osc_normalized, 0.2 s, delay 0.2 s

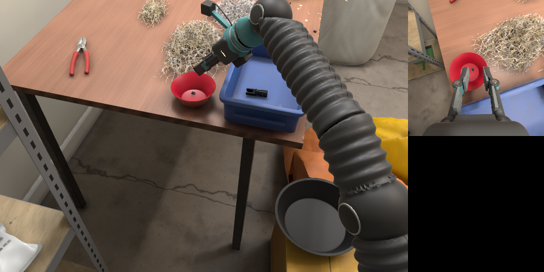R 614 -585 104, 63 -20 -75, -29 -96 2, 29. Camera 411 101 649, 19 -64 -75, -96 -28 -1

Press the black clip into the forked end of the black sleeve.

[0.015, 0.012, -0.080, 0.022, 0.049, -0.011, 0.40]
